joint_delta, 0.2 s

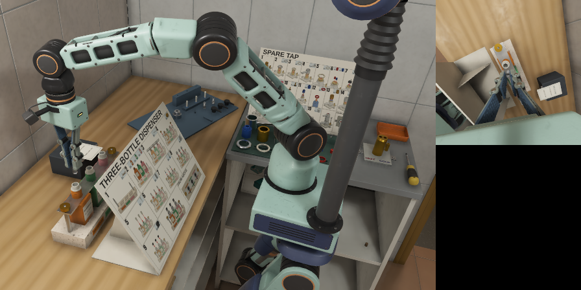R joints -39 38 -26 71 16 74 109, 564 236 1081, 0 -1 -100, 100 -9 0, 11. Torso joints 391. Base. Camera -11 902 1722, 23 -79 -57, -95 -32 7

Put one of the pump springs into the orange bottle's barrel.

R492507504509504483508489 B500500500
